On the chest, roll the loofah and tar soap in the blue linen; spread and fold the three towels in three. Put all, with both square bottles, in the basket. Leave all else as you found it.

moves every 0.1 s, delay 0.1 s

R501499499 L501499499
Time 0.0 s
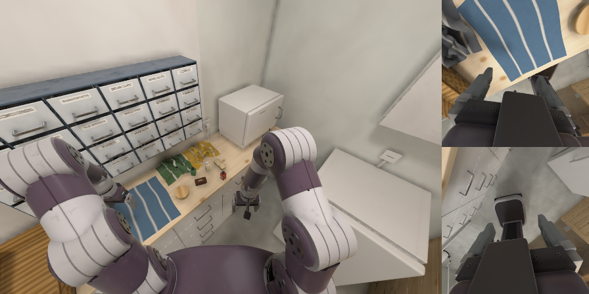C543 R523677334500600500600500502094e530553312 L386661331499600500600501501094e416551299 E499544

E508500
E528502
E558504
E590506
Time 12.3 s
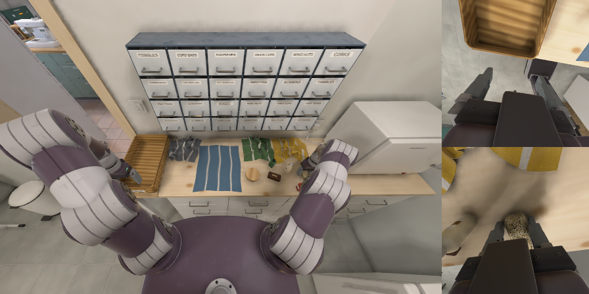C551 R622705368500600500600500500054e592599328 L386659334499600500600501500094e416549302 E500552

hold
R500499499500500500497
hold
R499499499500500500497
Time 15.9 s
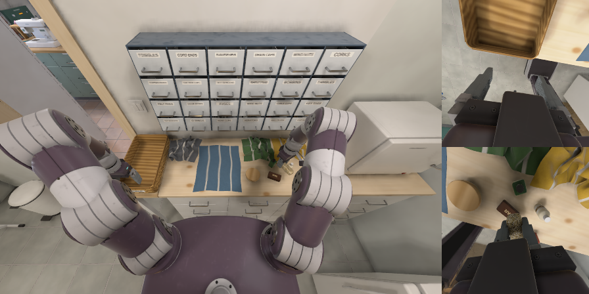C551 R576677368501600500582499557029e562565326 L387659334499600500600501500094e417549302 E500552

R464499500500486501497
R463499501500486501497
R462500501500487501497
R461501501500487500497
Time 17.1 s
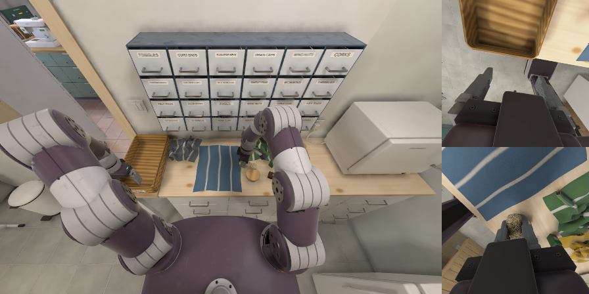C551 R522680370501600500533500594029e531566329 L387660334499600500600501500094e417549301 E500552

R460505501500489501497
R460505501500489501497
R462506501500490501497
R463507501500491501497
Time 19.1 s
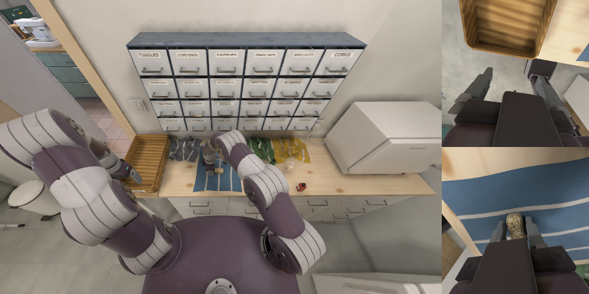C551 R480704370500600500500500600057e504593333 L387660334500600500600500500094e417549301 E500552

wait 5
R502499499
hold
hold
hold
R501491499
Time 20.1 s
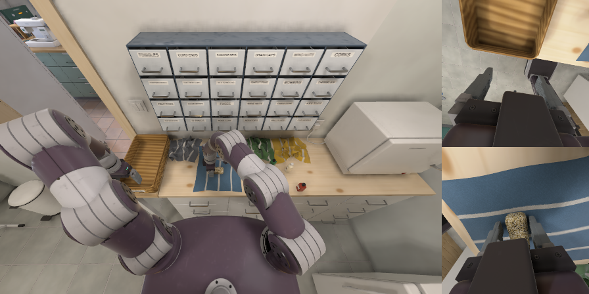C551 R480704370500600500500500600058e504593333 L387660334500600500600500500094e417549301 E500552

R501483499
R502475499
R506470498
R517471497500501500500
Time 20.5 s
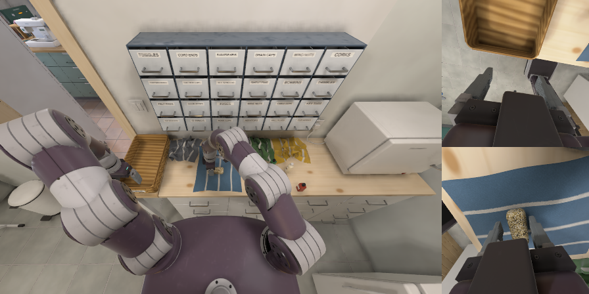C551 R480698370500600500500500600058e505587331 L387660334500600500600500500094e417549301 E500552

R529475497500503500500
R539482496500504500500
R543488495499504500500
R542494495499504500500
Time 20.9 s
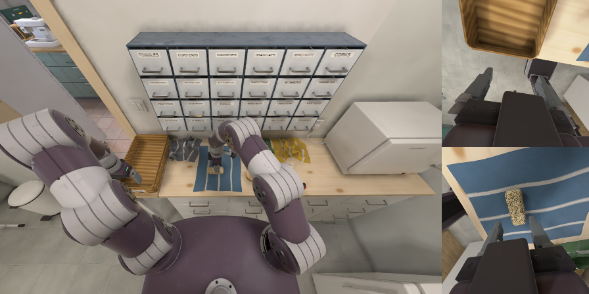C551 R491687370500600501503499600058e513576330 L387660334500600500600500500094e417549302 E500552

R540497495500504500500
R540499495500504499500
R540499495500504499500e521492505 Le500501500
R541499495500505499500
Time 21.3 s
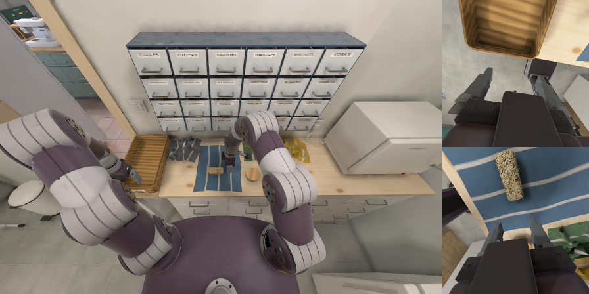C551 R509686368499600500509500600058e523571330 L387660334500600500600500500094e417549302 E500552

R542500495500505500500
R541500494500505500500
R541499494500505499500
R542499495499505499500
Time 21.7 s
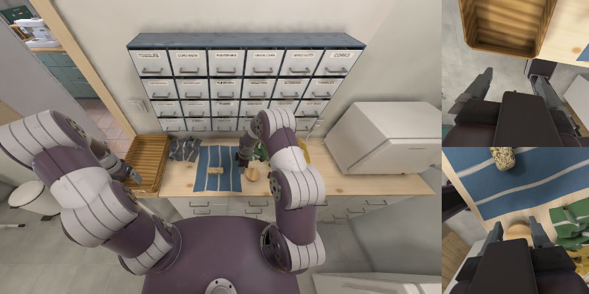C551 R528686366499600501518499598058e536568331 L387660334500600500600500500094e417550301 E500552

R542499495499505499500
R541500495500505499500
R540500495500505500500
R540500495500505500500
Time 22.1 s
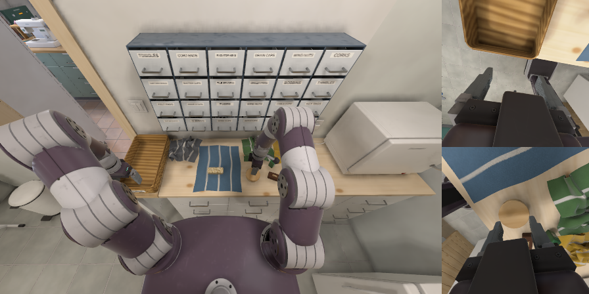C551 R546686365499600500525500597058e547567330 L387660334500600500600500500094e417550301 E500552

R540500495500505499500
R539500495500504499500
R538502496500504499500
R536509496500504499500
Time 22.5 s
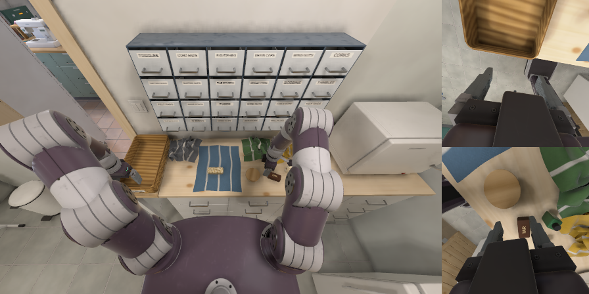C551 R561686363499600500531500595058e556567329 L387660334500600500600500500094e417550301 E500552

R534516497500504499504
R526515497500503499500
R517510498500502499500
R508505499
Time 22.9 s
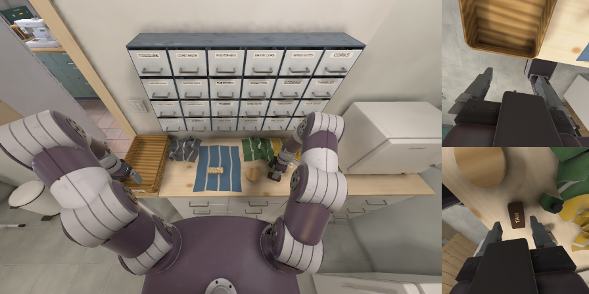C551 R576692362500600500537500593062e566573330 L386660334500600500600500500094e417550301 E500552

hold
hold
hold
hold
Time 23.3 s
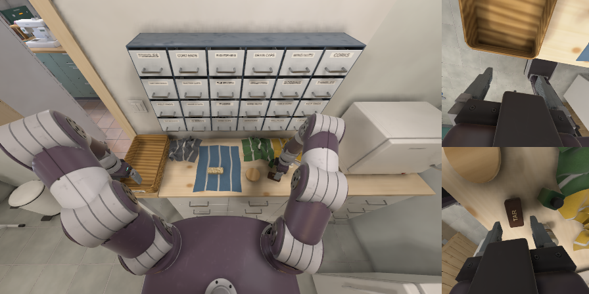C551 R577693362500600500537500593062e566574330 L387660334500600500600500500094e417550301 E500552

hold
R500503499
R500507499
R500513500
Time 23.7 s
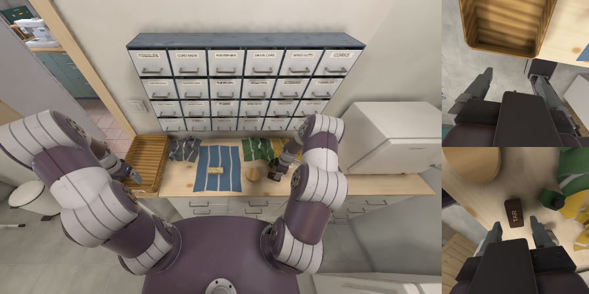C551 R577694362500600500537500593062e566575331 L387660334500600500600500500094e417550301 E500552

R499519500
R499521500
R499520500
R499515500
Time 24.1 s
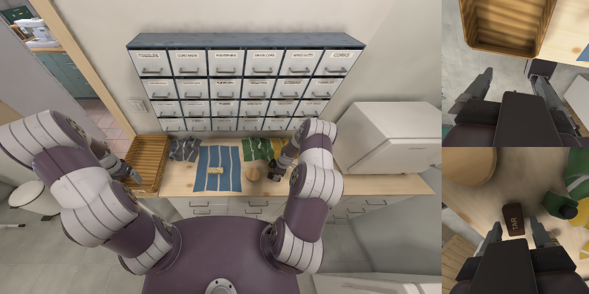C551 R576703362500600499537501593062e567583334 L387660334500600500600500500094e417550301 E500552

R500509500501500500500
R500504499
hold
hold
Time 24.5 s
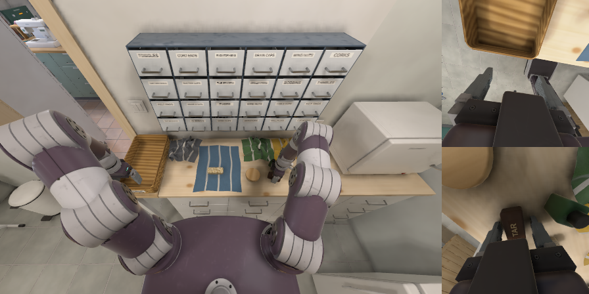C551 R576706363500600500537500593062e567585335 L387660334500600500600500500094e417550301 E500552

hold
hold
hold
R499499499
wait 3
R500500500500500500497
hold
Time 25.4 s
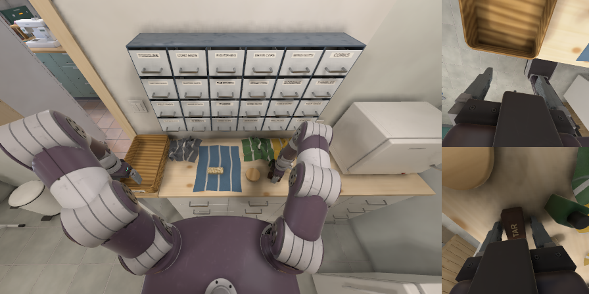C551 R576706363500600500537500593062e567585335 L387660334500600500600500500094e417550301 E500552

R501499499500500500497
hold
R500499499500500500497
hold
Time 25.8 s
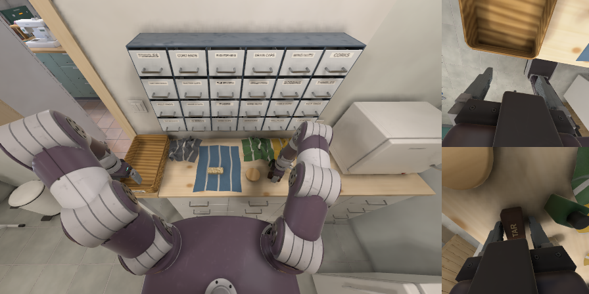C551 R576706363500600500537500593056e567585335 L387660334500600500600500500094e417550301 E500552

R500499499500500500497
hold
R500499499500500500497
hold
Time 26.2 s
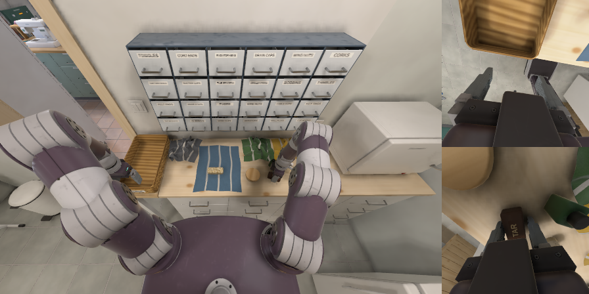C551 R576706363500600500537500593047e567585335 L387660334500600500600500500094e417550301 E500552

R500500499501500500497
hold
R500499499500500500497
hold
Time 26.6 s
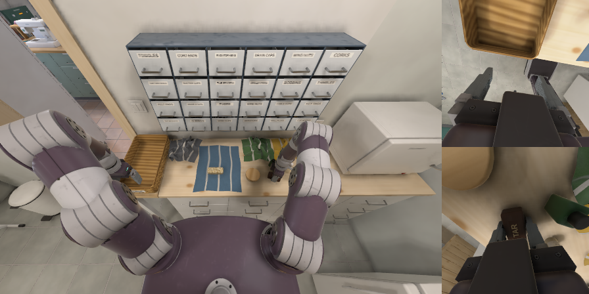C551 R576706363500600500537500593044e567585335 L387660334500600500600500500094e417550301 E500552

R501499500500500500497
hold
R500500499500500500497
hold
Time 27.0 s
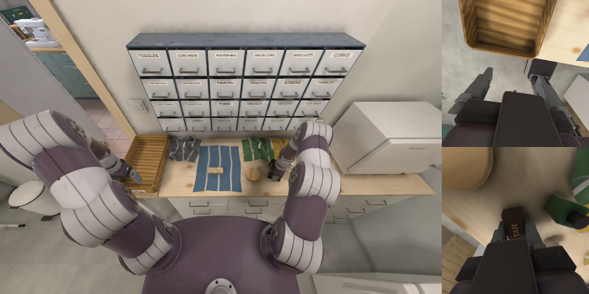C551 R576706363500600500537500593040e567585335 L387660334500600500600500500094e417550301 E500552

R500500499500500501497
R500500499500500501497
R500500499500500500497
R500500499500500500497
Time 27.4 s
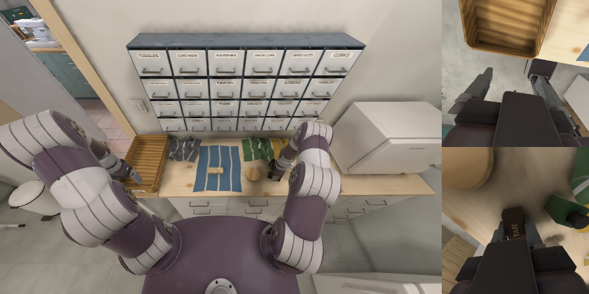C551 R576706363500600500537500593040e567585335 L387660334500600500600500500094e417550302 E500552

R500500499500500500497
R500500499500500500497
R500500499500500500497
R500500499500500500497
R500500499500500500497
R500495499500500500497
R500488499500500500497
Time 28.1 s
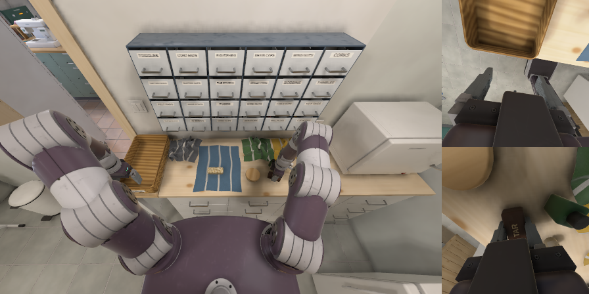C551 R576706363500600500537500593040e567585335 L387660334500600500600500500094e417550302 E500552

R500479499500500500497
R500470499500500500497
R493467500500499500497
R480472501500496501497
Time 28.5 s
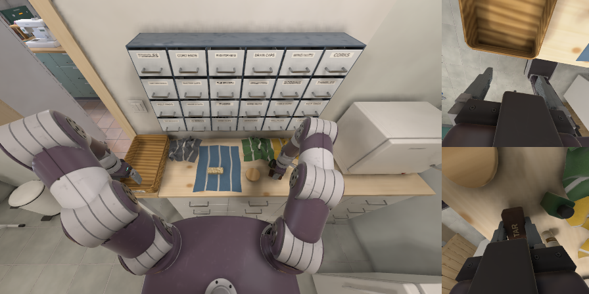C551 R576696363500600500537500593040e565575331 L387660334499600500600501500094e417550301 E500552

R468479503500494500497
R460486504500492500497
R458492505500492501500
R459496505500492501497
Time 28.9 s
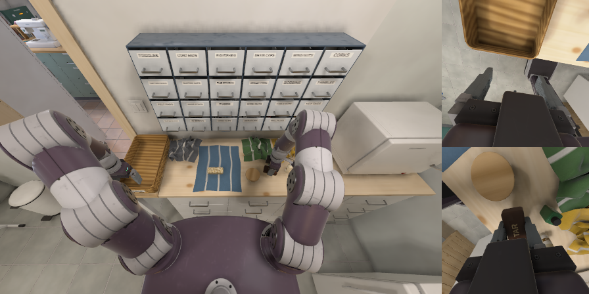C551 R561688364501600500528499596040e554569331 L387660334499600500600501500094e417550301 E500552

R460499505500493501500
R460500505500493501497
R460500505500493500500
R460501505500493500497
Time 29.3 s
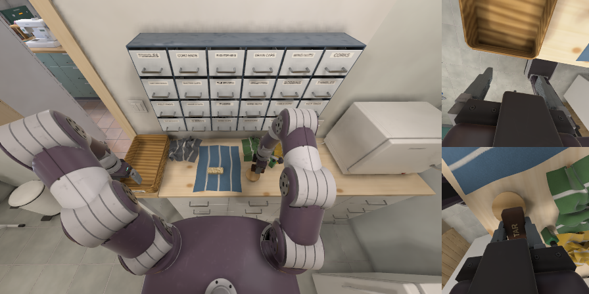C551 R543688366500600500517500599040e542570332 L387660334499600500600501500094e417550301 E500552

R459502505500493501497
R460502505501494501497
R461503504501494501500
R462504503500495501500
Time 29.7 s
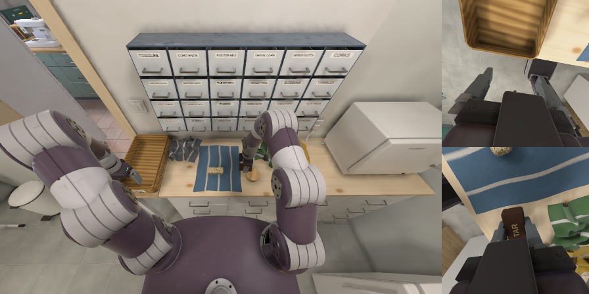C551 R526689369501600500508500600040e531572333 L387660334499600500600501500094e417550301 E500552

R462507504500496501500
R461513504500496501500
R467521503501497501500
R478528501501498501500
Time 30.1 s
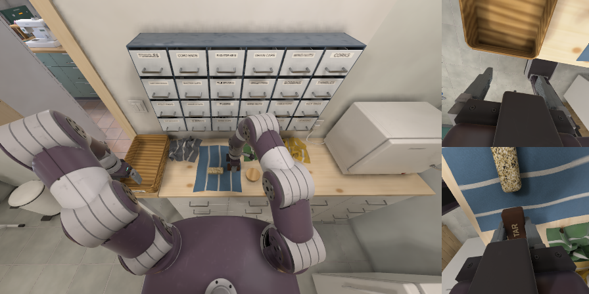C551 R511693370501600499502501600040e523577334 L387660334499600500600501500094e417550301 E500552

R489527500
R496521499
R500517498
R502515498
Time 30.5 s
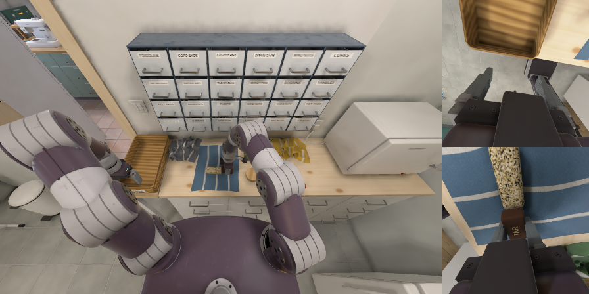C551 R504701371498600501500499600040e519585337 L387660334500600500600500500094e417550302 E500552

hold
hold
hold
hold
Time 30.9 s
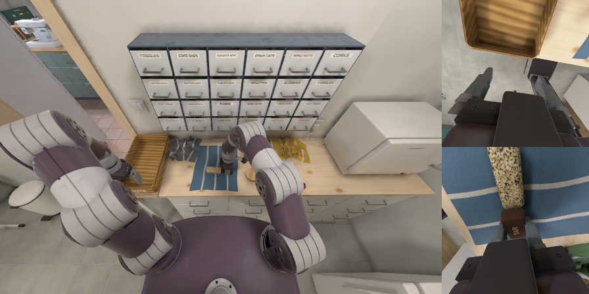C551 R504702372499600501500499600040e519586337 L387660334500600500600500500094e417550303 E500552

hold
hold
hold
hold
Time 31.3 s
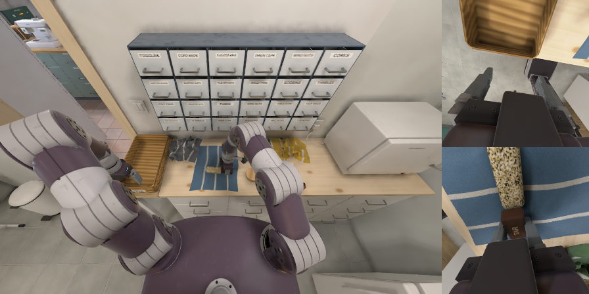C551 R504703372499600501500499600040e518586337 L387660334500600500600500500094e417550302 E500552

hold
hold
hold
hold
R503504497
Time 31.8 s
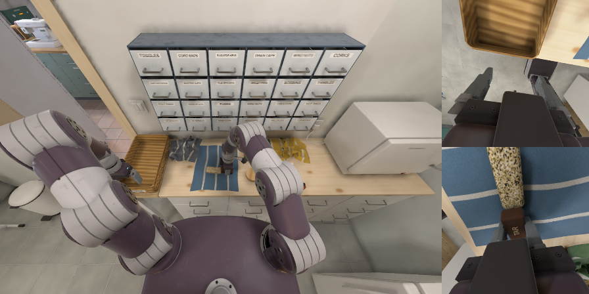C551 R504703372499600501500499600040e518586337 L387660334500600500600500500094e417550302 E500552

R503499497
R502494498
R501490498
hold
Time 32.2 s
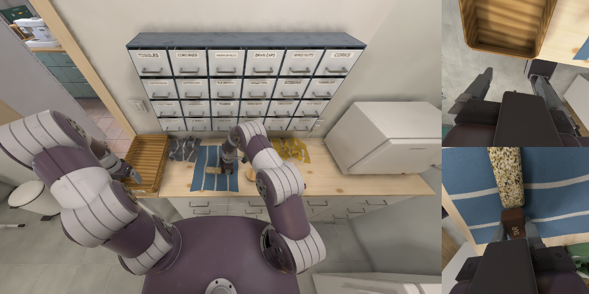C551 R504701370500600500500500600040e518585335 L387660334500600500600500500094e417549301 E500552

hold
R501499499
R501499500
hold
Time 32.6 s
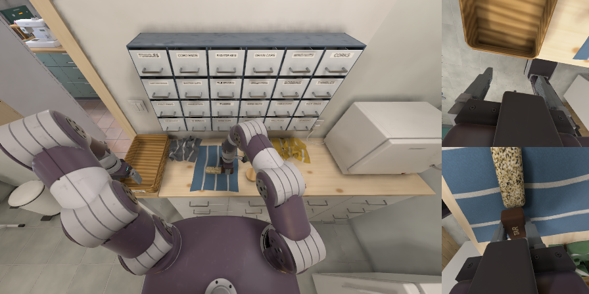C551 R504700370500600500500500600040e518583335 L387660334500600500600500500094e417549301 E500552

hold
L505500500500502500500
R502498499 L511501503500505500500
R503498499 L519503507500509500500
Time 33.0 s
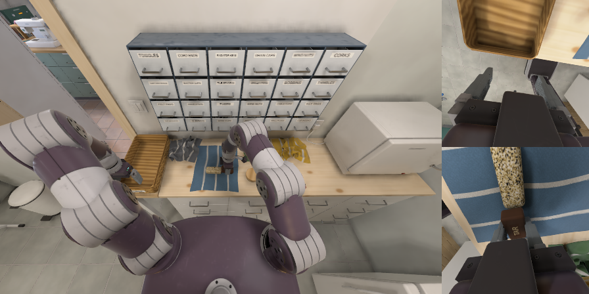C551 R504700370500600500500500600040e519583335 L389660335500600500600500497094e418549302 E500552

R504498499 L525505510500512500500
R504498499 L528506511501514500500
R504498499 L528506511501514500500
R504498499 L528506511500514500500
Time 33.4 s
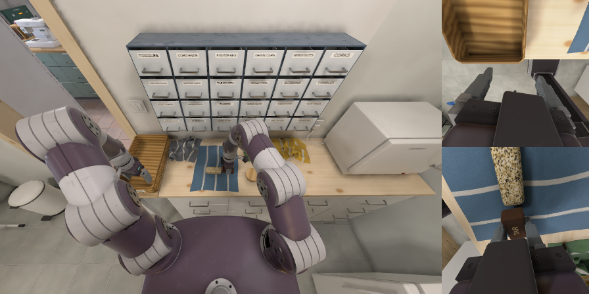C551 R505699370500600500500500600040e519583335 L398663339499600500598501480094e422550305 E500552

R504498499 L528506511500514499500
R505498499 L528506511500514499500
R505498499 L529507511501514500500
R504498499 L529507510501514500500
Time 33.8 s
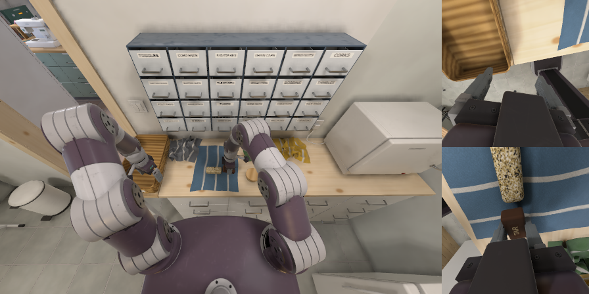C551 R507699370500600500500500600040e520582335 L410666344499600500591500459094e427551309 E500552

R504498499 L529507510500514499500
R504498499 L528507511500514499500
R504498499 L528508511501514499500
R504498499 L529508511501514499500
